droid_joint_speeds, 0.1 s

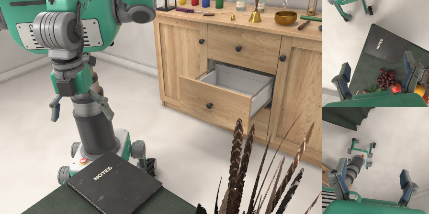R joints 151 35 53 123 -46 -72 65, 352 -194 1036, 0 0 -100, 0 -100 0, 116. L joints 145 -3 11 97 -5 -48 14, 521 196 930, 0 0 -100, 0 100 0, 116. Torso joints 222. Base. Camera 1076 461 1314, -84 -11 -53, -8 99 -8

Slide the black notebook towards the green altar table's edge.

[0.00, 0.01, 0.00, 0.00, 0.00, 0.00, 0.00, 0.00, 0.00, -0.01, 0.00, 0.00, 0.00, 0.00, 0.00, 0.00, 0.000, 0.058, -0.169, 0.24]
